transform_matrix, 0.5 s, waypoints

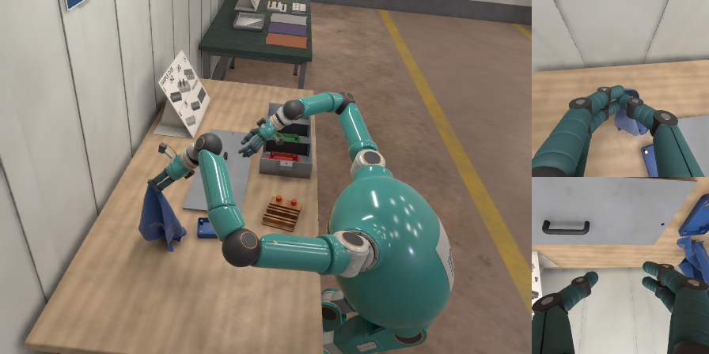R 555 -191 204, 66 24 -71, -34 94 0, 59, tips 0 -39 145, 12 37 146, -12 38 147. L 685 230 281, 71 7 -70, 10 -100 0, 0, tips 0 5 145, 12 -3 148, -12 -5 146. Base. Camera 105 1148 1087, 21 -79 -58, -95 -31 8
right matrix: -0.665 -0.341 0.665 0.555 -0.239 0.940 0.244 -0.191 -0.708 0.003 -0.706 0.204; gripper: 0.059; thumb: 0.000 -0.039 0.145; index: 0.012 0.037 0.146; middle: -0.012 0.038 0.147
left matrix: 0.701 0.096 0.707 0.685 0.069 -0.995 0.067 0.230 0.710 0.002 -0.704 0.281; gripper: 0.000; thumb: 0.000 0.005 0.145; index: 0.012 -0.003 0.148; middle: -0.012 -0.005 0.146
base: 0.000 0.000 0.000

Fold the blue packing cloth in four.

right matrix: -0.664 -0.342 0.665 0.555 -0.239 0.940 0.244 -0.190 -0.708 0.003 -0.706 0.204; gripper: 0.060; index: 0.012 0.038 0.146; middle: -0.012 0.037 0.147
left matrix: 0.703 -0.002 0.711 0.713 0.001 -1.000 -0.005 0.138 0.711 0.004 -0.703 0.281; thumb: 0.000 -0.022 0.127; index: 0.012 0.022 0.133; middle: -0.012 0.017 0.134
base: -0.012 0.026 0.090
